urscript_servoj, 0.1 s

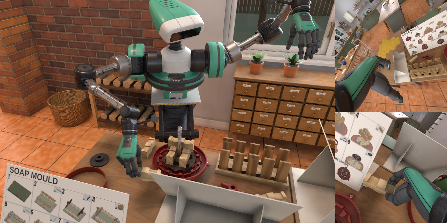R joints 104 48 -103 97 58 -57 81, 624 -175 928, 8 21 -98, 96 -28 2, 23, tips 15 27 124, 24 64 125, 6 65 125, -10 41 57, -22 41 52. L joints 18 117 28 87 114 -89 10, 412 431 1306, 0 0 -100, -100 0 0, 96, tips 15 12 123, 21 -106 124, 4 -106 125, -13 -107 122, -28 -104 102. Torso joints 232. Base. Camera 1321 -72 1598, -86 2 -51, 3 100 -2
servoj([1.8077, 0.8444, -1.7987, 1.6895, 1.0149, -0.9922, 1.4166]) # right
rq_move(195) # right
set_thumb([0.015, 0.027, 0.124]) # right
set_index([0.024, 0.064, 0.125]) # right
set_middle([0.006, 0.065, 0.125]) # right
set_ring([-0.010, 0.041, 0.057]) # right
set_little([-0.022, 0.041, 0.052]) # right
servoj([0.3131, 2.0460, 0.4810, 1.5207, 1.9928, -1.5542, 0.1665]) # left
rq_move(0) # left
set_thumb([0.015, 0.012, 0.123]) # left
set_index([0.021, -0.106, 0.124]) # left
set_middle([0.004, -0.106, 0.125]) # left
set_ring([-0.013, -0.107, 0.122]) # left
set_little([-0.028, -0.104, 0.102]) # left
set_torso([0.232])
set_base([0.000, 0.000, 0.0000])

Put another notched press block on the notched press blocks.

servoj([1.8611, 0.8283, -1.7837, 1.8765, 0.9890, -1.1483, 1.6082]) # right
rq_move(235) # right
set_thumb([0.017, 0.048, 0.117]) # right
set_index([0.022, 0.052, 0.122]) # right
set_middle([0.005, 0.056, 0.121]) # right
set_ring([-0.011, 0.042, 0.057]) # right
set_little([-0.021, 0.041, 0.052]) # right
servoj([0.3136, 2.0439, 0.4797, 1.5228, 1.9907, -1.5531, 0.1668]) # left
set_base([0.000, 0.000, 0.0001])
